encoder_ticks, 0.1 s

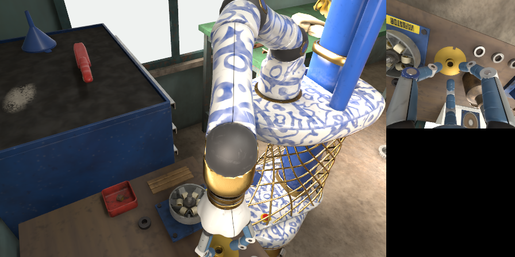R joints -24 58 41 64 -36 70 -22, 485 412 852, -1 -1 -100, 9 100 -1, 38, tips 0 -27 147, 23 14 147, -23 13 146. Torso joints 471. Camera 634 645 1366, -29 -71 -64, -93 37 0
1772,2705,2509,2776,1642,2850,1798,38,0,-27,147,23,14,147,-23,13,146,471

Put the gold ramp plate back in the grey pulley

1771,2710,2506,2781,1639,2838,1798,38,0,-27,146,23,14,147,-23,13,146,471
